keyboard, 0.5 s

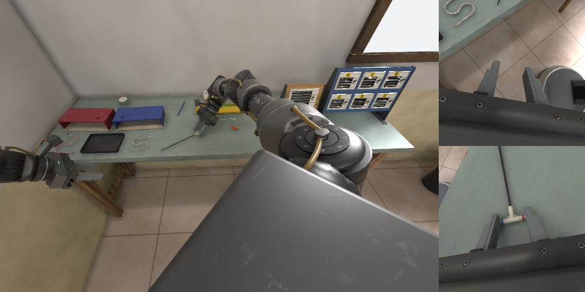R -109 635 665, -53 76 -37, -58 0 82, 40. L -410 503 334, 49 76 43, 66 0 -75, 38. Camera 650, 0 75 67, 100 0 0

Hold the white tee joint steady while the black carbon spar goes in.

R> w1 z16
